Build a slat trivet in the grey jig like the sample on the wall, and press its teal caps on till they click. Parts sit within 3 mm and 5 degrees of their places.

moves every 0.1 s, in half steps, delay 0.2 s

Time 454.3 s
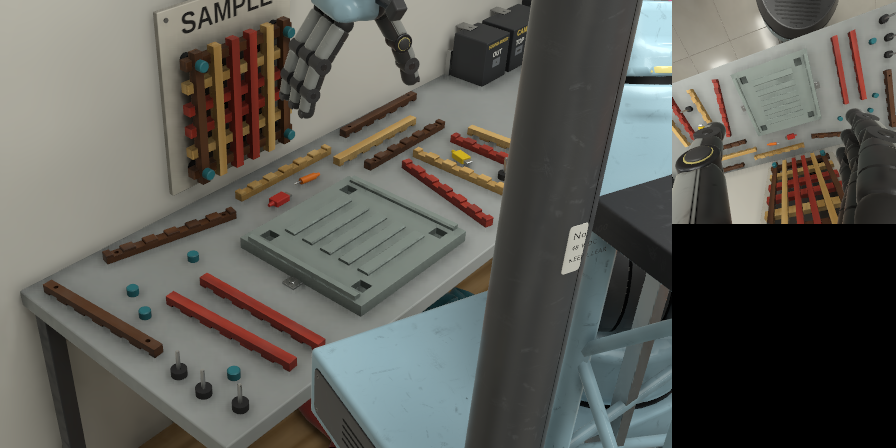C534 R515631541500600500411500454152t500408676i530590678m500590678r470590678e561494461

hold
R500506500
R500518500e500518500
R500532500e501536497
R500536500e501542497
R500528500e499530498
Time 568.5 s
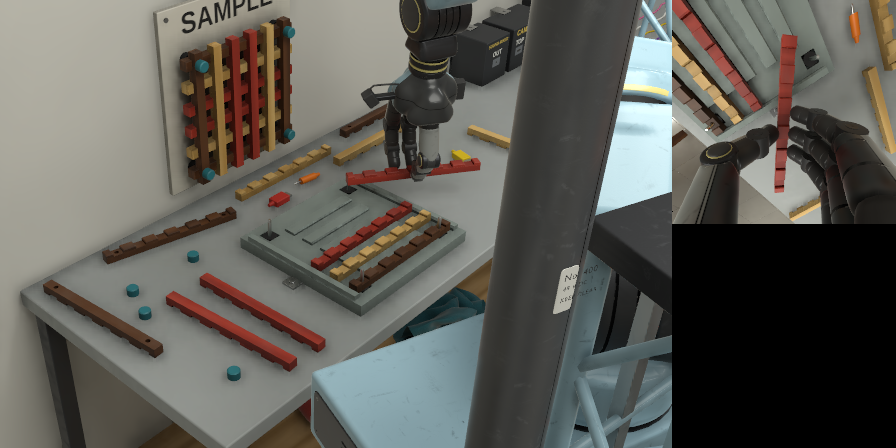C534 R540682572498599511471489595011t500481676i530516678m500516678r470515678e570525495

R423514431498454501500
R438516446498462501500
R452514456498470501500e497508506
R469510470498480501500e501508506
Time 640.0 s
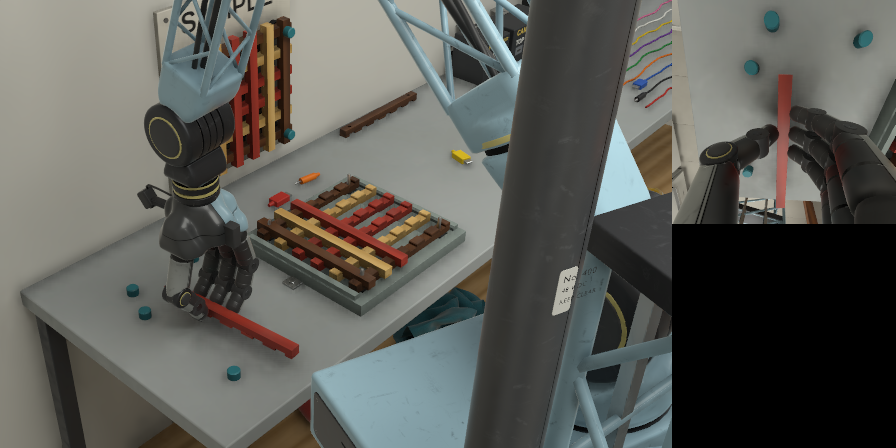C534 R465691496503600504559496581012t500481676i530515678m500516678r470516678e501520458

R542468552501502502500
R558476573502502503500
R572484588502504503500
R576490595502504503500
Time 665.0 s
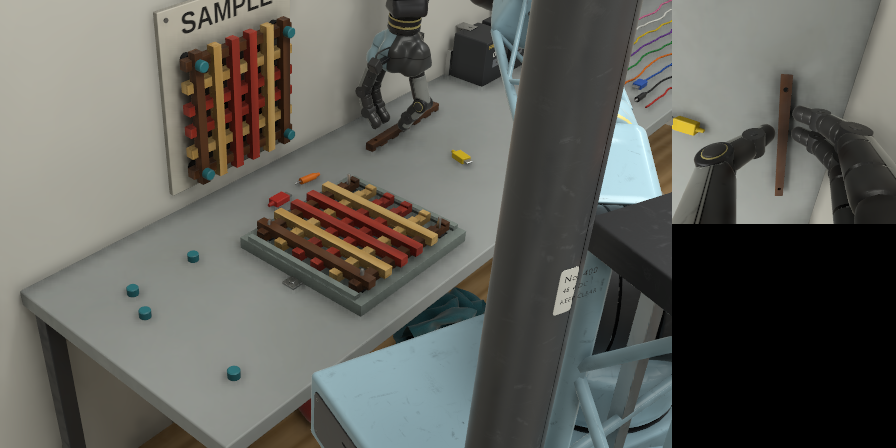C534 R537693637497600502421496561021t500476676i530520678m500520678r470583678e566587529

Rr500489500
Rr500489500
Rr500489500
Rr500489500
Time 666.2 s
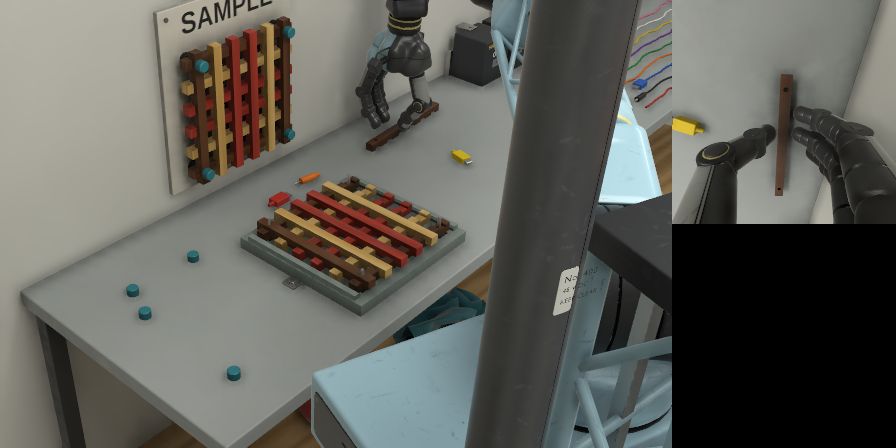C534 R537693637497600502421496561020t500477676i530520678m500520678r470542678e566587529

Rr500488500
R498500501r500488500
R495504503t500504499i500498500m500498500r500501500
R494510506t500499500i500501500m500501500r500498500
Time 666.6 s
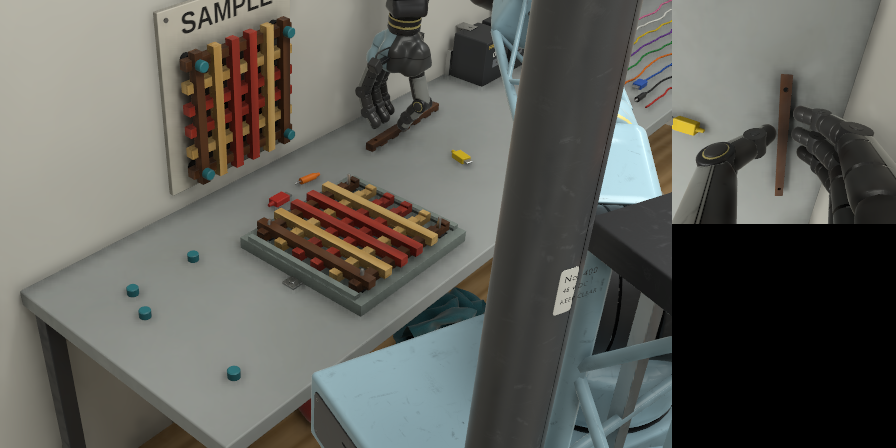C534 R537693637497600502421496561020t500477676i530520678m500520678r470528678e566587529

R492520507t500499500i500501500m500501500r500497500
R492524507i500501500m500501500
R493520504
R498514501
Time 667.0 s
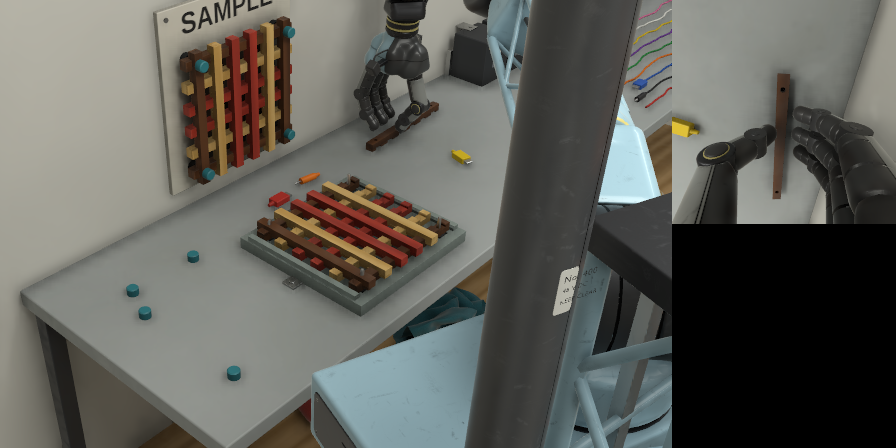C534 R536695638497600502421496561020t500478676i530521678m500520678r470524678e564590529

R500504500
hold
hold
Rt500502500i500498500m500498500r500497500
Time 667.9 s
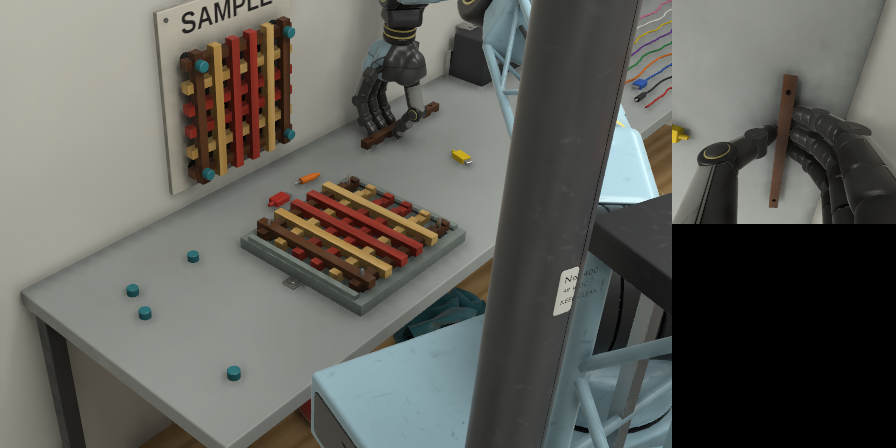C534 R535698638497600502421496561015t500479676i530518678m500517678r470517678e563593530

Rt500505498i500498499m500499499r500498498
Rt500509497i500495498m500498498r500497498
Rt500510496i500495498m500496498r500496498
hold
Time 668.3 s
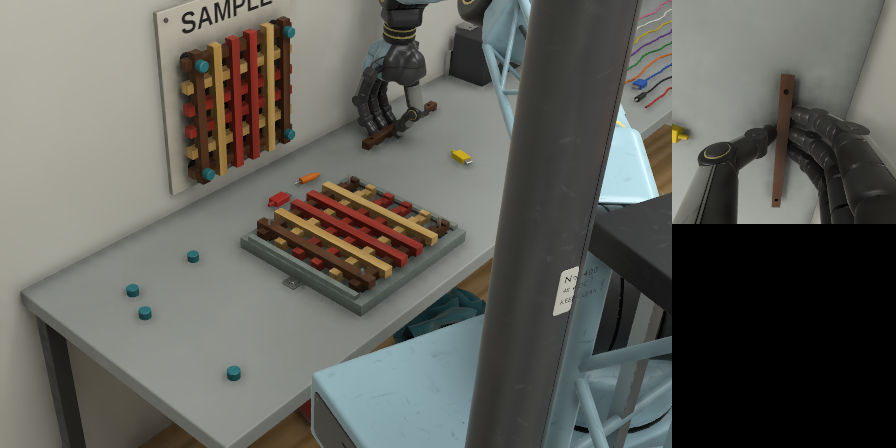C534 R535698638497600502421496561014t500479676i530517678m500516678r470515679e563593530

Rt500509497
hold
Rr500495498
R500496500
R500484500
R500464500
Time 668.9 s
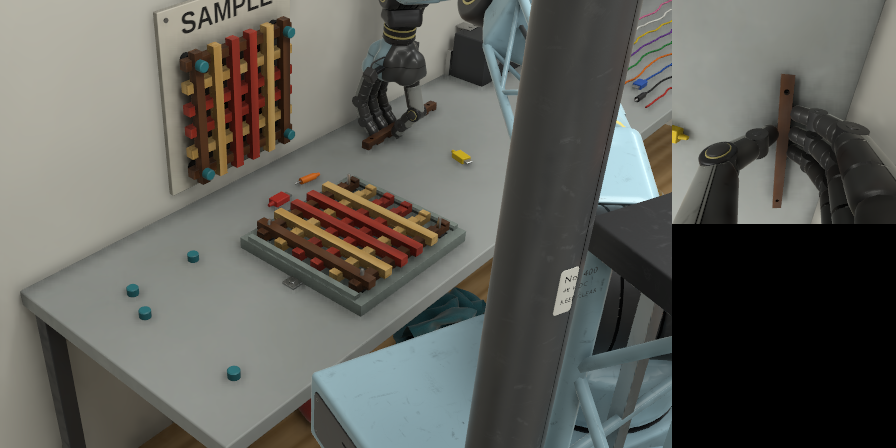C534 R535698638497600502421496561012t500481675i530516678m500516678r470515678e563593530

R500440500
R499430494500504500500
R498436480500512500500
R495452464500524500500
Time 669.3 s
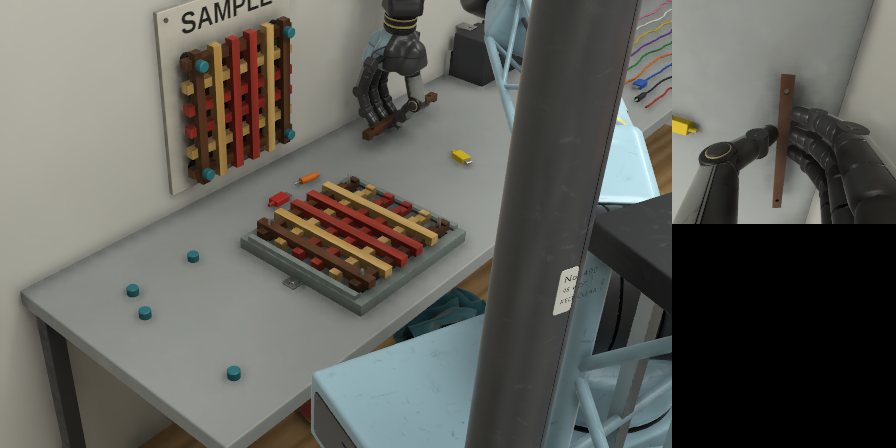C534 R535691638497600503421496561012t500481675i530516678m500516678r470515678e564588529

R493468444500538500500e516410472
R489478425500548500500
R488486412498558501500
R489490405498564501500
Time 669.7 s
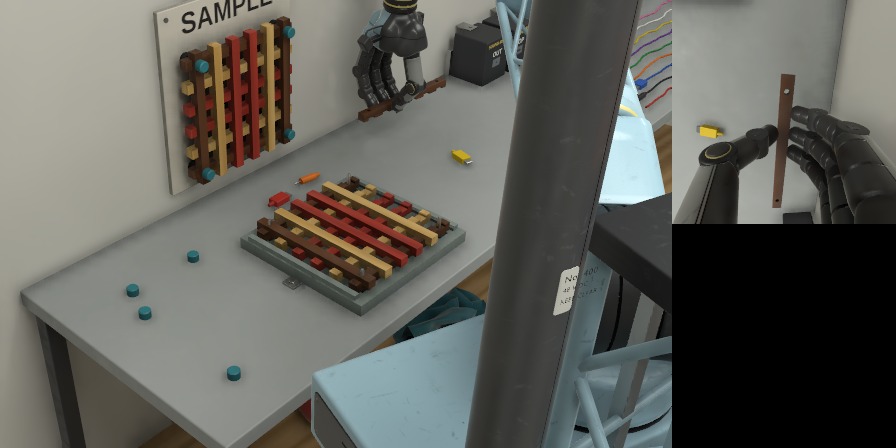C534 R534681632497600504432496573012t500481675i530516678m500516678r470515678e566572524

R488496403498564501500
R488496403498564501500
R486498404497564499500
R486502404497566499500
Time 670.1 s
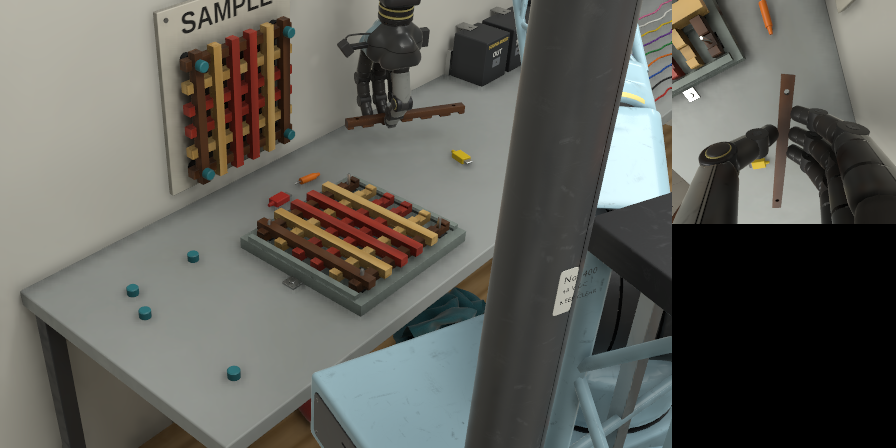C534 R532679612499600505470495595012t500481675i530516678m500516678r470515678e564551514

R486506404497566499500
R489508405497564499500
R489512409499560498500
R489514416499556498500
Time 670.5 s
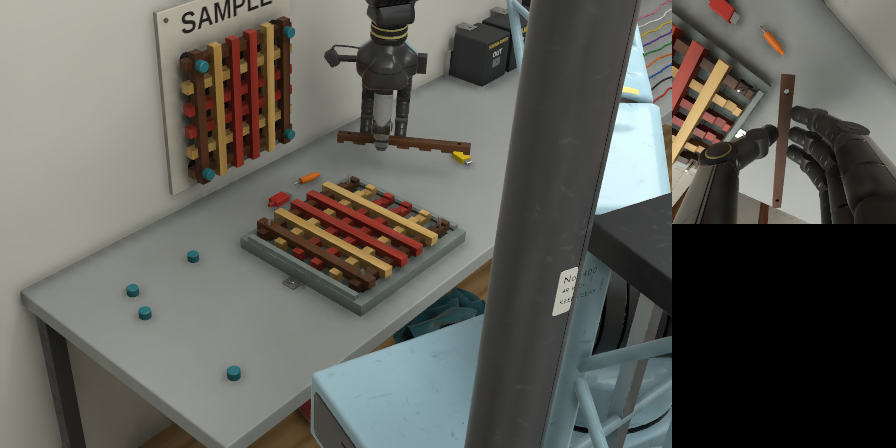C534 R529679592501600505518495598012t500481675i530516678m500516678r470515678e555536504

R489514430497546499500e470476471
R493512448498534501500e480484482
R497510467500522500500e484492488
R496506481499514498500e489496493
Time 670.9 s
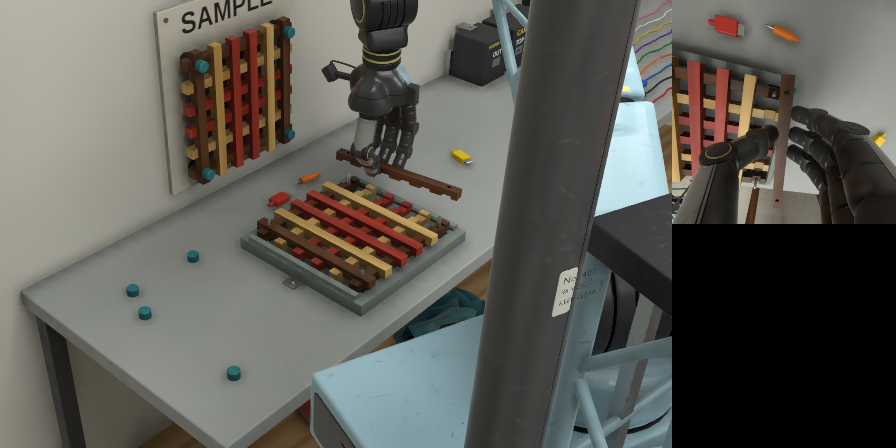C534 R527682576503600504552495585012t500481675i530516678m500516678r470515678e547529496

R497502490e495500499
R501500497
hold
hold
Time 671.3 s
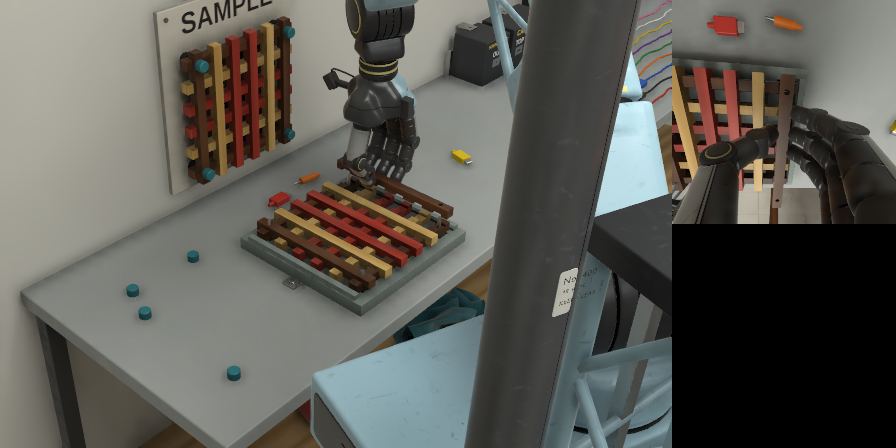C534 R526684570504600504564495576012t500481675i530516678m500516678r470515678e544528494

hold
R500504500
R500506500
R500506500
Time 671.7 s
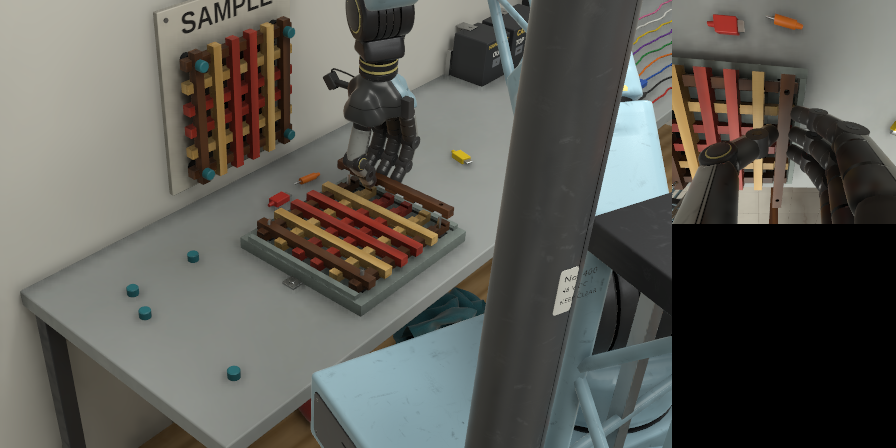C534 R526684570504600503564495576012t500481675i530516678m500516678r470515678e544528494

R502506499
R502508499
R500510500
R500510500
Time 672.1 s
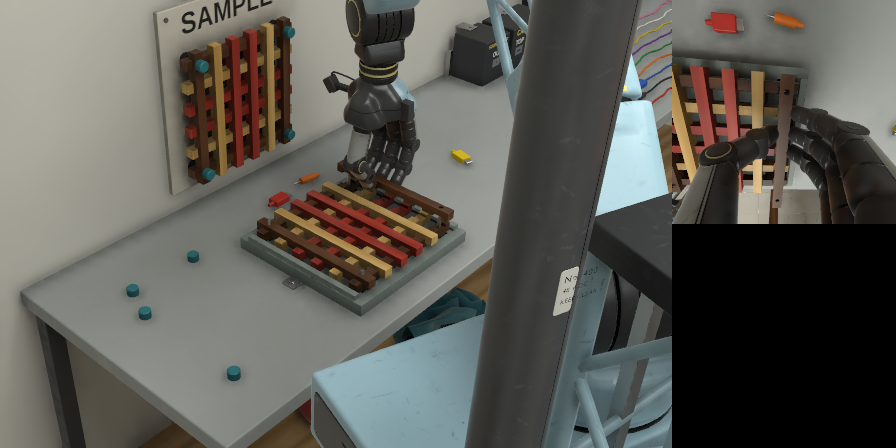C534 R526685570504600503564495576012t500481675i530516678m500516678r470515678e544528495

R499512498
R501512497
R500510500
R501510502
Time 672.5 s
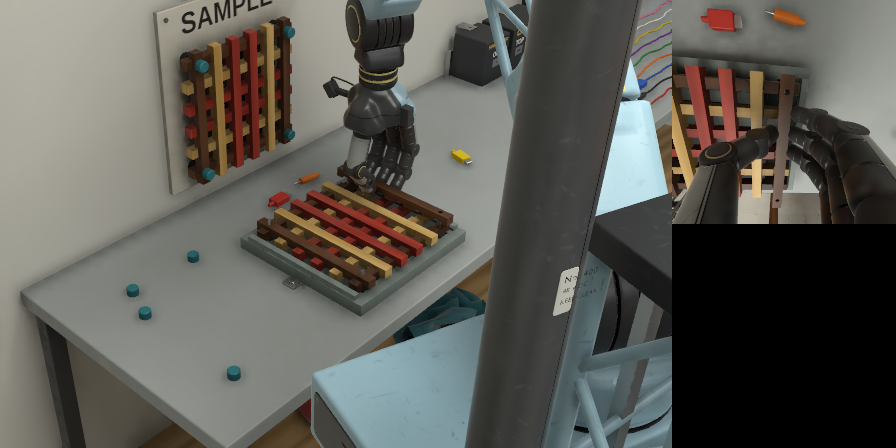C534 R526687570504600503564495576012t500481675i530516678m500516678r470515678e544529496

R500510500
R500510500
R500500500
hold
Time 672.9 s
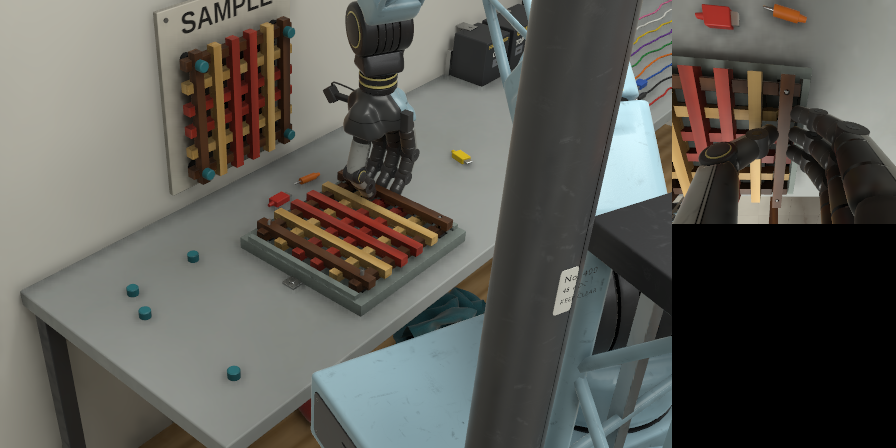C534 R526689570504600503564495576012t500481675i530516678m500516678r470514678e543531497

hold
hold
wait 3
Rt500507498i500496499r500497499
Rt500503500i500499500m500499500r500499500
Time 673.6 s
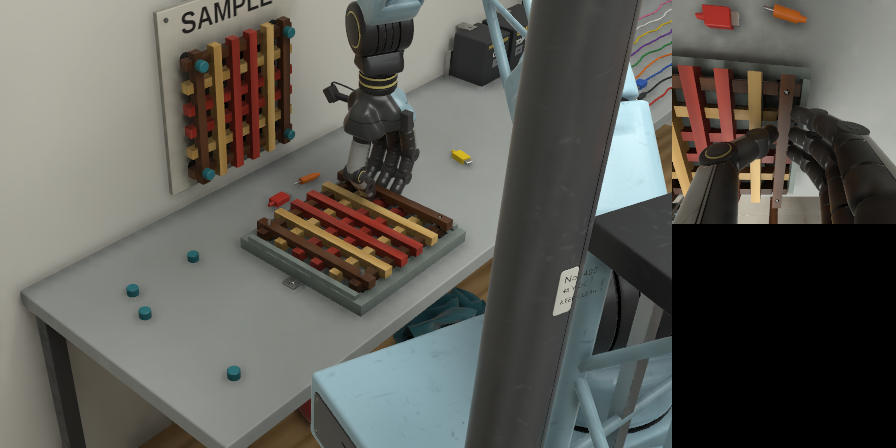C534 R526689570504600503564495576012t500481675i530516678m500516678r470514678e543531497

Rt500499500i500501500m500501500r500501500
hold
Ri500501500m500501500r500501500
Rt500500499i500501500m500501500r500501500
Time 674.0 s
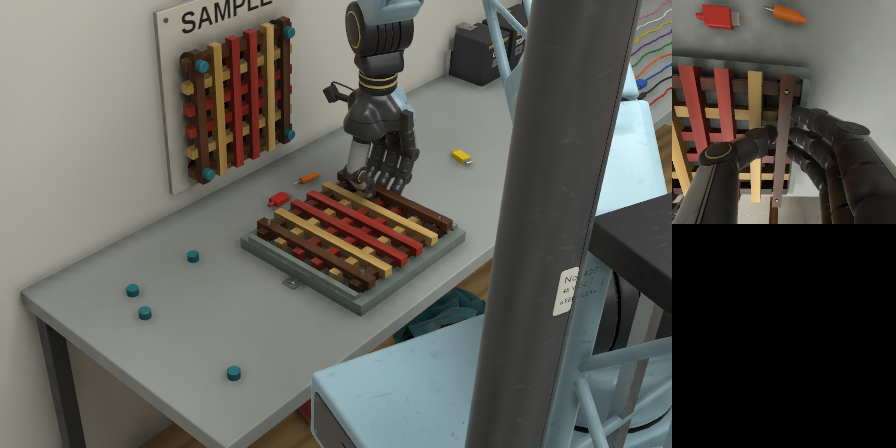C534 R526689570504600503564495576014t500479676i530517678m500516678r470515678e543531497

hold
R500498500i500501500r500501500
R500496500r500501500
hold
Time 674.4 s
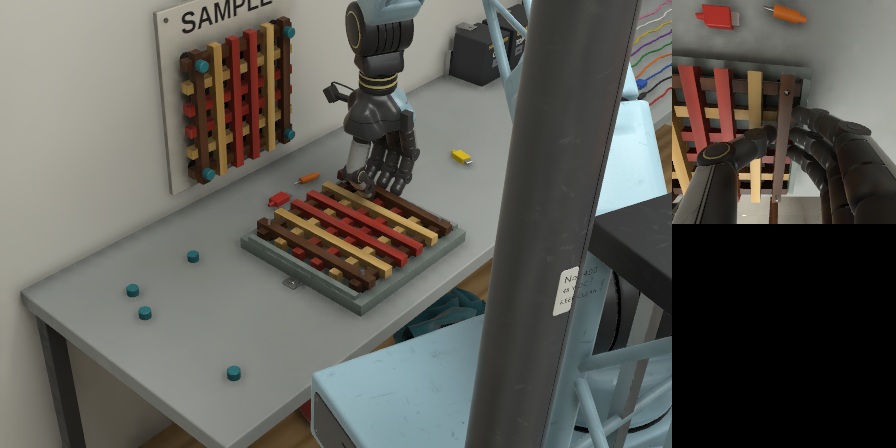C534 R526689570504600503564495576016t500479675i530518678m500517678r470516678e543531497

Ri500501500m500501500r500503500
Rt500500501m500502500
hold
R500498500
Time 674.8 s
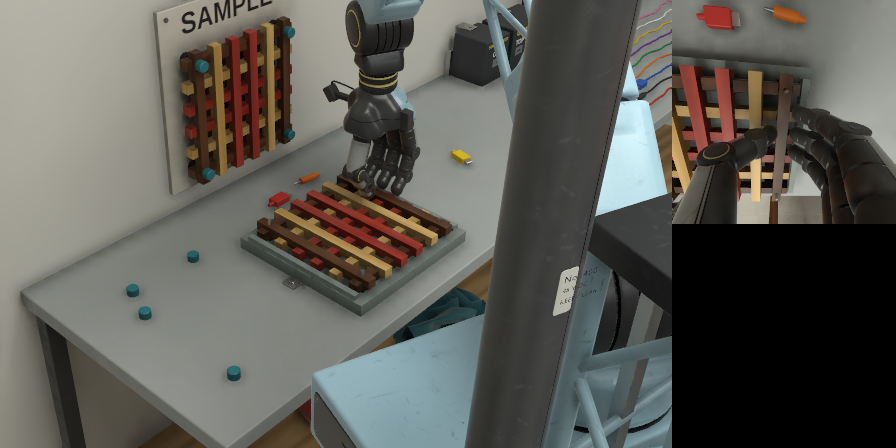C534 R526689570504600503564495576016t500479675i530519678m500518678r470518678e543530497

R503488501
R503476501
R503470501
R500474500
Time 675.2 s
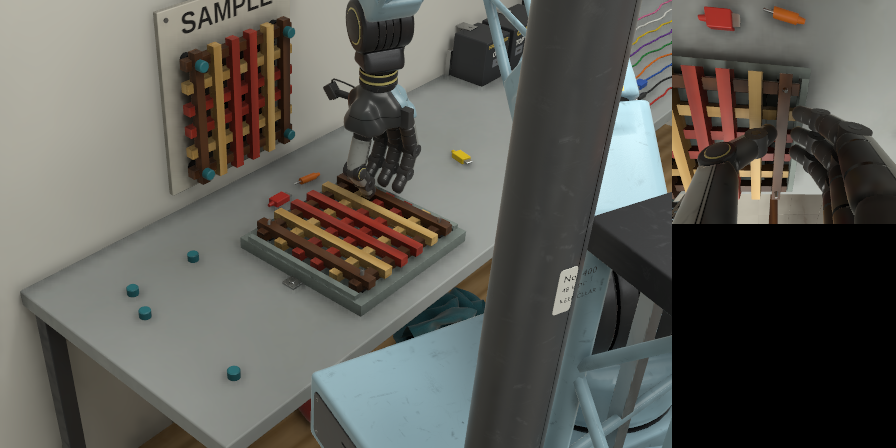C534 R526687570504600503564495576017t500479676i530519678m500519678r470519678e544530496

R500484500
R500492500
hold
hold
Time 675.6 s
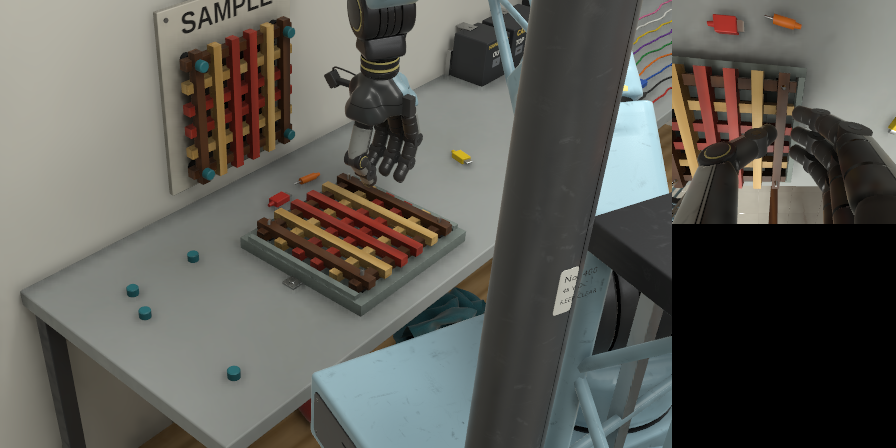C534 R526683570504600503564495577017t500479676i530519678m500519678r470519678e544527494

Rt500499500i500501500r500501500
Rt500491503i500513504m500509503r500513504
Rt500472507i500541507m500531507r500541507
Rt500446505i500573497m500552504r500573497
Rt500439498i500581482m500554498r500581482
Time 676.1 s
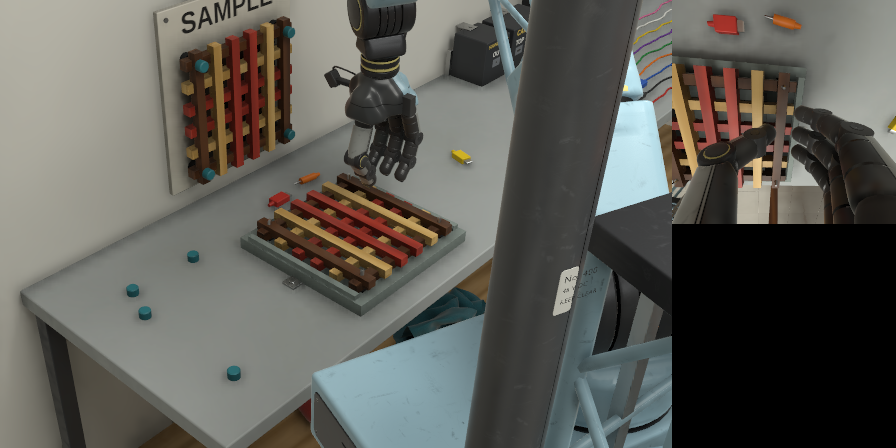C534 R526683570504600503564495576027t500475678i530527680m500524680r470527681e544527494

Rt500456494i500555480m500543493r500555480
Rt500476493i500527486r500527486
Rt500487495i500516489r500516489
Ri500513490m500503499r500512490
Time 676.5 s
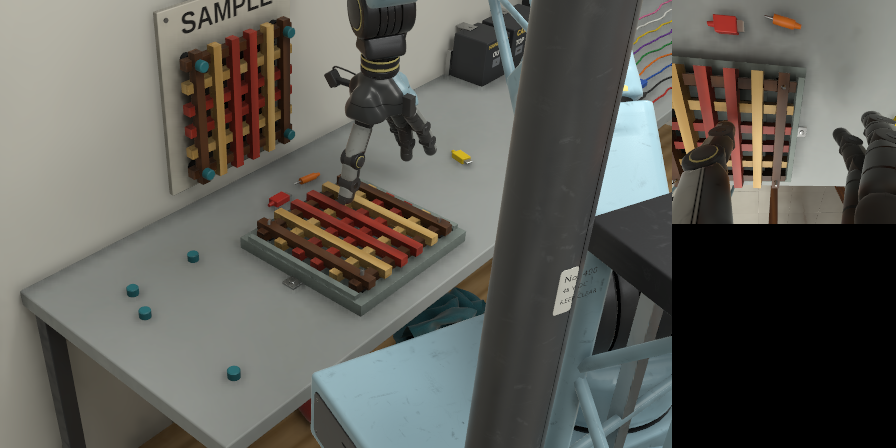C534 R526683570504600503564495576146t500416679i530610668m500585680r470610668e544527494

R497500499t500497499m500499500
R491496496t500504499m500495500
R481494490t500508500m500492500
R463488480498498501500t500510500m500490500
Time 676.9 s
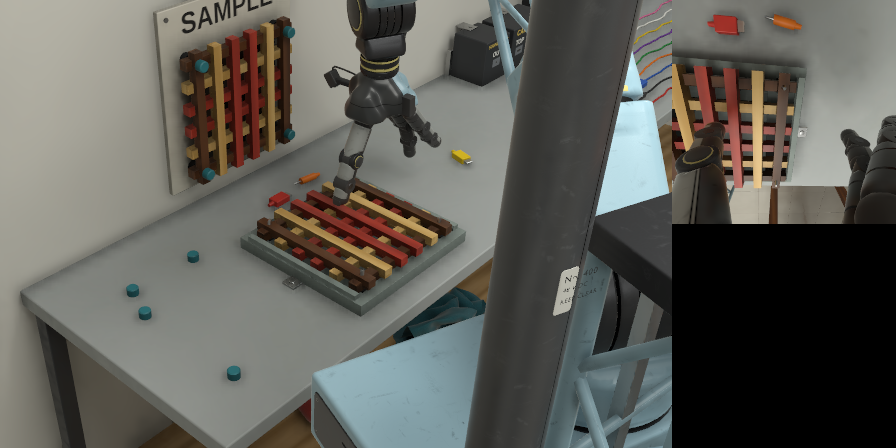C534 R526683570504600503564495576152t500408676i530624658m500589678r470620661e544527494

R442484469498496501500t500510499m500490499
R420480458498494501500t500509499m500490499
R404482450498494501500t500507500m500490500
R394486446498494501500t500506500m500490500
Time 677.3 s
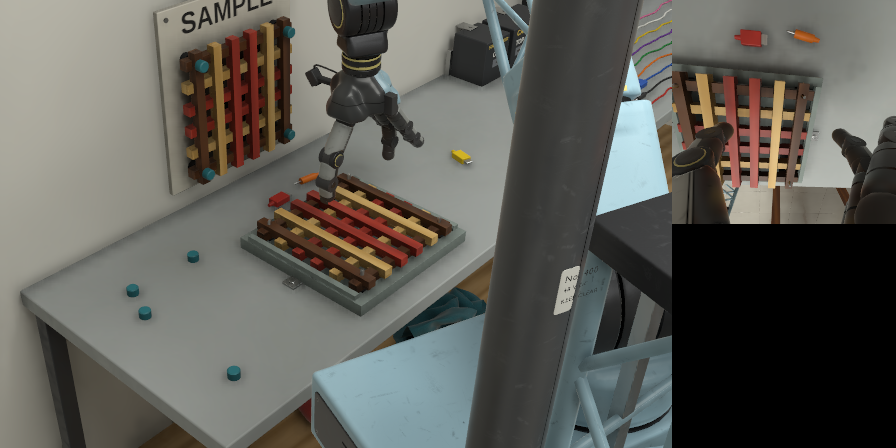C534 R517680565503600503563496578133t500420676i530625657m500576678r470620662e541525491

R391492443498494501500t500507500m500489500e455494475
R391496443497494502500t500507500m500489500
R391502443497494502500t500508499m500489500
R393514444498494501500t500508499m500489500
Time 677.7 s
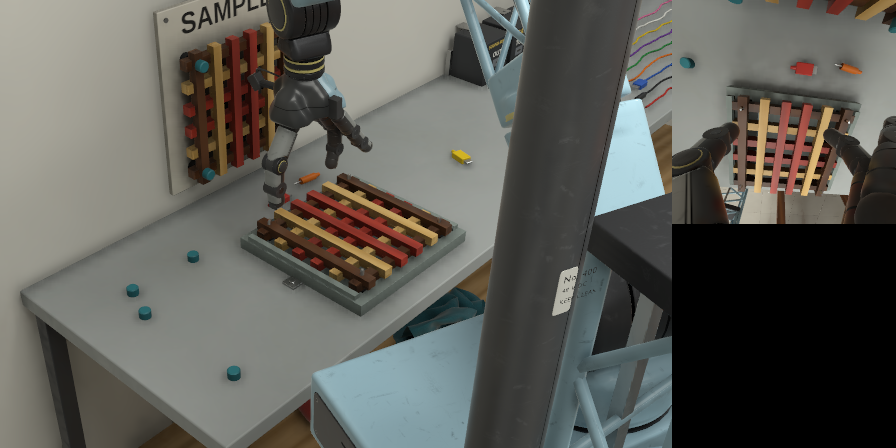C534 R495677554502600502559497580112t500428676i530625657m500563678r470619662e531523485

R393526444498494501500t500508500m500488500
R400540447497494502500t500508500m500488495
R406550453498494504500t500509500m500488490
R422556457499496503500t500510500m500489486
